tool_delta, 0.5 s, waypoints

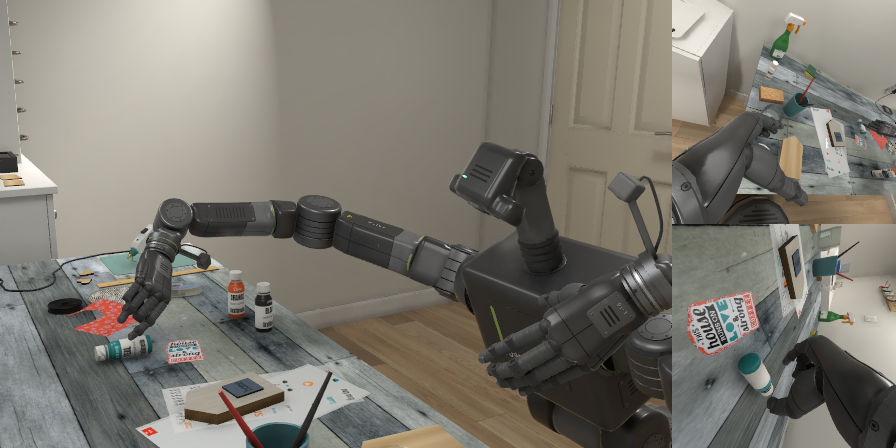R -375 480 1227, -61 74 -28, 51 10 -86, 37, tips 15 11 124, 15 82 126, 6 44 74, -10 40 66, -22 39 60. L 217 306 778, -43 47 77, 68 -40 62, 96, tips 15 12 123, 21 -106 124, 4 -106 125, -13 -107 122, -28 -104 102. Camera 1304, 0 23 97, 100 -1 0

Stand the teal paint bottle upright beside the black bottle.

R496500518501499500501t500500500i500500500m500500500l501500500 L500501500500500500500
